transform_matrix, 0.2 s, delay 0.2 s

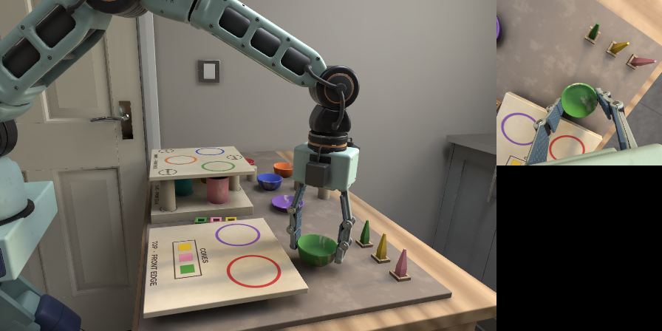R 606 -173 53, 0 0 -100, 68 -73 0, 72. Base. Camera 331 -643 366, 27 92 -30, 96 -28 2
matrix: 0.734 0.679 -0.002 0.606 0.679 -0.734 -0.004 -0.173 -0.004 0.001 -1.000 0.053; gripper: 0.072
base: 0.000 0.000 0.000

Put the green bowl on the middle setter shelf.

matrix: 0.734 0.679 0.000 0.584 0.679 -0.734 -0.004 -0.124 -0.003 0.002 -1.000 0.114; gripper: 0.071
